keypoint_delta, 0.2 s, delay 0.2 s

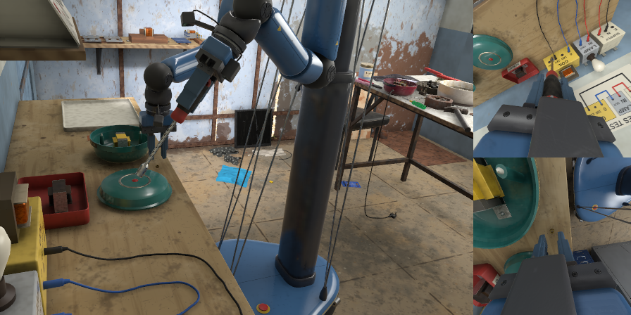R -186 506 1102, 0 100 0, 93 0 36, 24. L -74 243 771, -49 79 -37, -10 -47 -88, 33. Base. Camera 1350, 3 41 91, 100 -8 0

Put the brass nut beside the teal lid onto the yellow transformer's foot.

R501531500499500499499500498 L500500500503515528496484471 B500500500
